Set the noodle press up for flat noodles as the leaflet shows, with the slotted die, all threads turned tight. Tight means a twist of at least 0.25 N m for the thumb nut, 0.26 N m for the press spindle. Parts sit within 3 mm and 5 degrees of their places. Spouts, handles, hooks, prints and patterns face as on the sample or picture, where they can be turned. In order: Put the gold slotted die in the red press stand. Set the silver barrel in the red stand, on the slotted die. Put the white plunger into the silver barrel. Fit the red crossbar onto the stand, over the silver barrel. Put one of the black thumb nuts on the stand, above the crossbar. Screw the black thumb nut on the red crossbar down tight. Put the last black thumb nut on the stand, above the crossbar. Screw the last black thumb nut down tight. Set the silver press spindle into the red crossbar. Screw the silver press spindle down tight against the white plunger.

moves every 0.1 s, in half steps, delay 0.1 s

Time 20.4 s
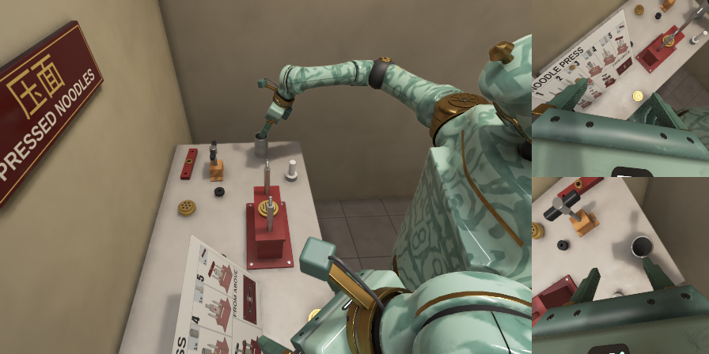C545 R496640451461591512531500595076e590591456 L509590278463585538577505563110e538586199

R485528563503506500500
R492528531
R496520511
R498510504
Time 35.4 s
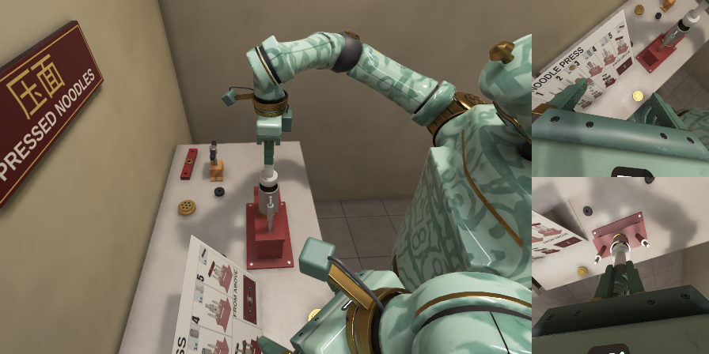C545 R499602366499600500506500600022e546562420 L508590278463585538577505563110e538586199

R503530500
R503530500
R502530499
R502530499
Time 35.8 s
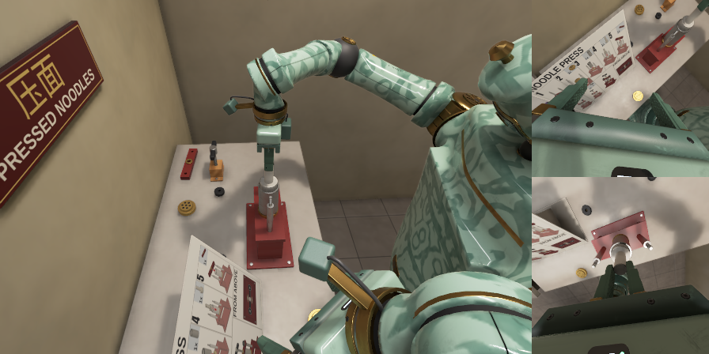C545 R499608366499600499506501600022e545566421 L508590278463585538577505563110e538586199

R501528502
R501528502
R502528499
R502530499
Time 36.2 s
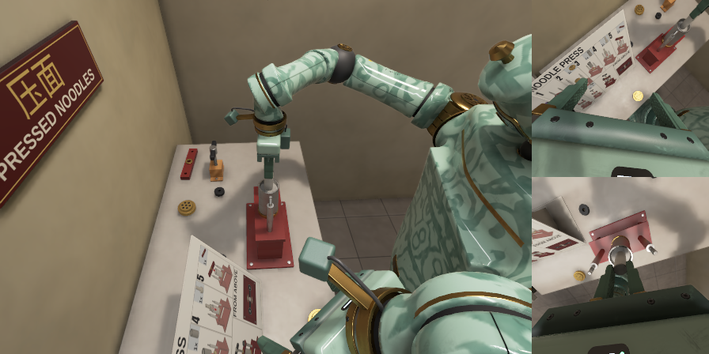C545 R499614366499600499506501600022e545571422 L508590278463585538577505563110e538586199

R502530499
R501528502
R501526502
R500524500
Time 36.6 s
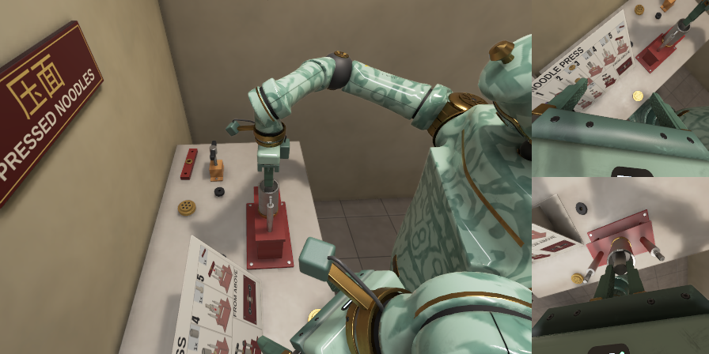C545 R499621366499600499506501600022e544575423 L508590278463585538577505563110e538586199

R502516499
hold
hold
hold
